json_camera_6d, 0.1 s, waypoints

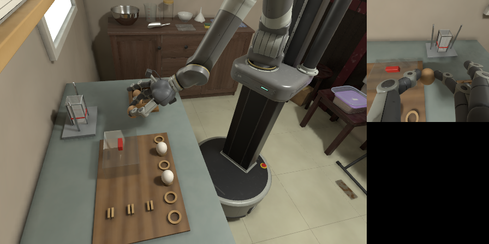R -188 -56 814, -85 43 30, -10 -69 72, 28, tips 0 -27 176, 30 94 176, 0 24 178, -30 103 173. Base. Camera 676, 7 -74 -67
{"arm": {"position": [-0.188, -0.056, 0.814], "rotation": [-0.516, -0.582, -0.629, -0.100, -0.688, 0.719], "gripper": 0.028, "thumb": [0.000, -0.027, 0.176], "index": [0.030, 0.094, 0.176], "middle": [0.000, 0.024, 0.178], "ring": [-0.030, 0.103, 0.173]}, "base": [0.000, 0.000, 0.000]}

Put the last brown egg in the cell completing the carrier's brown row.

{"arm": {"position": [-0.205, -0.098, 0.856], "rotation": [-0.513, -0.690, -0.510, 0.178, -0.667, 0.723], "gripper": 0.014, "thumb": [0.000, -0.018, 0.172], "index": [0.030, 0.094, 0.176], "middle": [0.000, 0.008, 0.173], "ring": [-0.030, 0.109, 0.169]}, "base": [0.001, 0.000, 0.000]}
